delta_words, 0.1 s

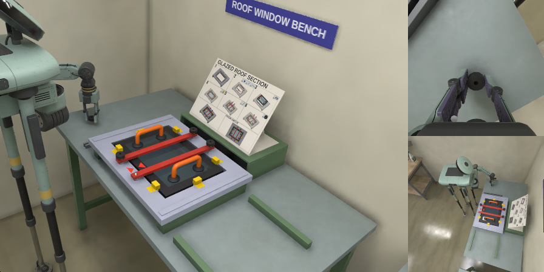R -485 909 1544, 0 100 0, -100 0 4, 33. Base. Camera 953, 5 53 85, 100 -8 0

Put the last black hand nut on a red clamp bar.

R right 29 up 24 near 22 ccw 7 close 8 B500500500
